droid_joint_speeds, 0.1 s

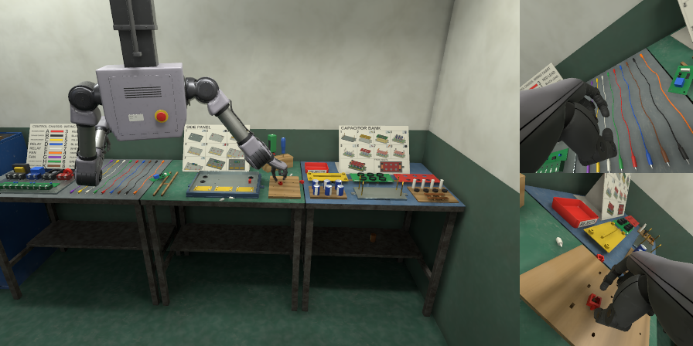R joints -15 35 88 -5 -79 104, 302 -606 832, 1 -5 -100, -8 -100 5, 17, tips 14 24 124, 22 69 125, 5 44 67, -12 42 59, -27 39 54. L joints 3 12 124 10 -90 7, 460 310 1007, 0 0 -100, -100 0 0, 9, tips 15 -30 108, 22 -63 110, 5 -44 74, -11 -40 66, -27 -38 59. Torso joints 552. Base. Camera -1312 -172 1599, 90 -18 -40, -20 -98 -1

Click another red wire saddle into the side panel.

[-0.49, 0.41, 0.35, 0.41, 0.52, -0.01, 0.82, 0.000, 0.000, 0.000, 0.000, 0.000, 0.000, 0.000, 0.013, 0.019, 0.002, -0.015, 0.033, -0.008, 0.001, 0.014, -0.01, 0.00, 0.01, 0.00, 0.00, 0.00, 0.91, 0.000, 0.000, 0.000, 0.000, 0.000, 0.000, 0.000, 0.000, 0.000, 0.000, 0.000, 0.000, 0.000, 0.000, 0.000, 0.000, 0.000, 0.000, 0.00]
